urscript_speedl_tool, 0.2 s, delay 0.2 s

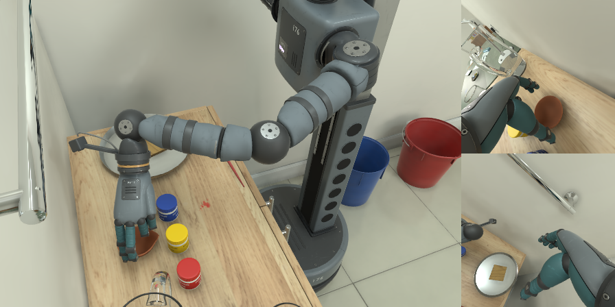R -187 295 760, 0 100 0, -94 0 -35, 96, tips 15 -12 123, 21 106 124, 4 106 125, -13 107 122, -28 104 102. L -190 694 456, 0 100 0, -5 0 100, 96, tips 15 9 124, 24 -103 125, 6 -103 125, -10 -40 66, -22 -39 59. Camera 1554, 1 71 70, 100 -1 0

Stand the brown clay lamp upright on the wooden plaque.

speedl(in_tool([0.000, 0.000, 0.000, 0.00, 0.00, 0.00]), a=5) # right
rq_move(0) # right
set_thumb([0.000, 0.000, 0.000]) # right
set_index([0.000, 0.000, 0.000]) # right
set_middle([0.000, 0.000, 0.000]) # right
set_ring([0.000, 0.000, 0.000]) # right
set_little([0.000, 0.000, 0.000]) # right
speedl(in_tool([0.000, 0.003, 0.044, 0.00, 0.00, 0.00]), a=5) # left
rq_move(5) # left
set_thumb([0.000, -0.010, 0.000]) # left
set_index([0.000, 0.010, 0.000]) # left
set_middle([0.000, 0.013, 0.000]) # left
set_ring([0.000, 0.000, 0.000]) # left
set_little([0.000, 0.000, 0.000]) # left
